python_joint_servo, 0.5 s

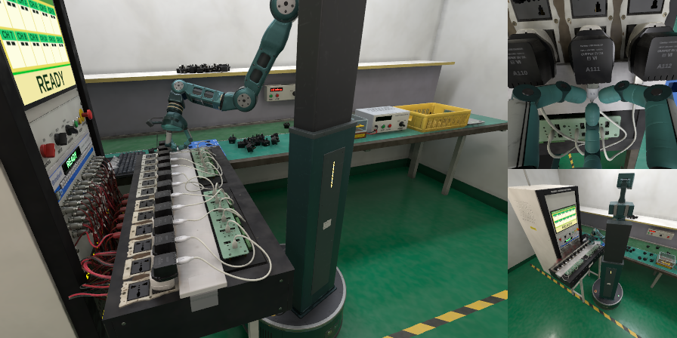R joints -45 20 85 39 -94 104, 338 352 158, 4 2 -100, 59 -81 1, 15, tips 0 -17 137, 15 9 136, -11 6 136. Torso joints 791. Base. Camera -684 745 540, 72 -56 -41, -62 -79 -2
arm.servo_j([-0.784, 0.345, 1.486, 0.679, -1.644, 1.821])
arm.gripper.move(0.015)
arm.move_thumb(0.000, -0.017, 0.137)
arm.move_index(0.015, 0.009, 0.136)
arm.move_middle(-0.011, 0.006, 0.136)
torso.move(0.791)
base.move(0.000, 0.000, 0.000)

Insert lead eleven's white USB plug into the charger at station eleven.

arm.servo_j([-0.810, 0.477, 1.304, 0.633, -1.757, 1.843])
arm.gripper.move(0.014)
arm.move_thumb(0.000, -0.016, 0.136)
arm.move_index(0.014, 0.009, 0.135)
arm.move_middle(-0.010, 0.006, 0.135)
